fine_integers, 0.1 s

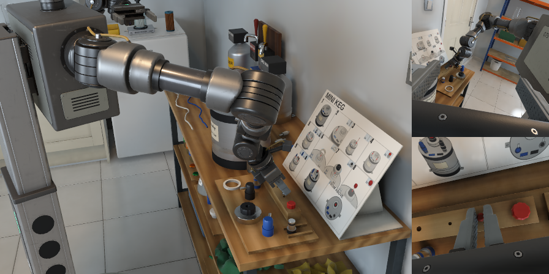R 524 -391 70, 53 -15 -83, -28 -96 -1, 11. L 376 229 487, -4 -99 -11, -100 3 7, 110. Camera -233 -1286 833, 44 78 -45, 86 -51 -5
52445,-39122,6965,29086,-4263,8757,1079,37645,22923,48658,12960,-12586,10786,11000

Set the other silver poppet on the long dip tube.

52368,-38152,10392,29277,-3752,8722,846,37611,22941,48667,12959,-12588,10791,11000
